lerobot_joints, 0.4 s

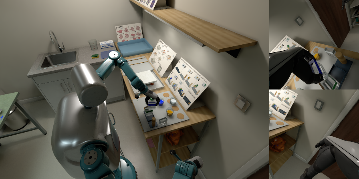R joints 102 73 -107 114 69 -43 54, 495 -292 1026, -1 28 -96, 100 2 0, 71, tips 15 -12 123, 16 105 124, 6 43 74. L joints 118 49 -119 128 59 -55 71, 451 155 1050, 0 0 -100, -94 33 0, 50, tips 15 -15 124, 21 -79 125, 4 -80 125. Torso joints 356. Base. Camera 183 -503 1832, 16 73 -66, 96 -26 -6
{"right_j1.pos": 102.2, "right_j2.pos": 73.2, "right_j3.pos": -107.0, "right_j4.pos": 114.3, "right_j5.pos": 69.1, "right_j6.pos": -43.0, "right_j7.pos": 54.4, "right_grip.pos": 74, "right_thumb_x.pos": 15.4, "right_thumb_y.pos": -11.9, "right_thumb_z.pos": 123.1, "right_index_x.pos": 15.8, "right_index_y.pos": 105.3, "right_index_z.pos": 123.8, "right_middle_x.pos": 5.9, "right_middle_y.pos": 43.3, "right_middle_z.pos": 74.2, "left_j1.pos": 118.0, "left_j2.pos": 49.3, "left_j3.pos": -118.5, "left_j4.pos": 127.8, "left_j5.pos": 58.7, "left_j6.pos": -55.0, "left_j7.pos": 71.3, "left_grip.pos": 52, "left_thumb_x.pos": 15.3, "left_thumb_y.pos": -14.7, "left_thumb_z.pos": 124.3, "left_index_x.pos": 20.5, "left_index_y.pos": -79.2, "left_index_z.pos": 125.1, "left_middle_x.pos": 3.6, "left_middle_y.pos": -79.6, "left_middle_z.pos": 125.2, "t1.pos": 355.6, "forward.pos": 0.0, "left.pos": 0.0, "turn_left.pos": 0.0}

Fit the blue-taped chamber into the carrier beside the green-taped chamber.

{"right_j1.pos": 102.4, "right_j2.pos": 73.2, "right_j3.pos": -106.9, "right_j4.pos": 114.5, "right_j5.pos": 69.2, "right_j6.pos": -43.2, "right_j7.pos": 54.4, "right_grip.pos": 74, "right_thumb_x.pos": 15.2, "right_thumb_y.pos": -11.9, "right_thumb_z.pos": 123.3, "right_index_x.pos": 15.5, "right_index_y.pos": 104.7, "right_index_z.pos": 124.0, "right_middle_x.pos": 5.9, "right_middle_y.pos": 43.3, "right_middle_z.pos": 74.1, "left_j1.pos": 116.7, "left_j2.pos": 40.9, "left_j3.pos": -117.2, "left_j4.pos": 131.8, "left_j5.pos": 54.5, "left_j6.pos": -69.9, "left_j7.pos": 97.0, "left_grip.pos": 36, "left_thumb_x.pos": 17.8, "left_thumb_y.pos": -48.1, "left_thumb_z.pos": 115.7, "left_index_x.pos": 20.3, "left_index_y.pos": -57.4, "left_index_z.pos": 120.8, "left_middle_x.pos": 4.2, "left_middle_y.pos": -66.1, "left_middle_z.pos": 122.1, "t1.pos": 354.4, "forward.pos": 0.1, "left.pos": 0.1, "turn_left.pos": 0.0}
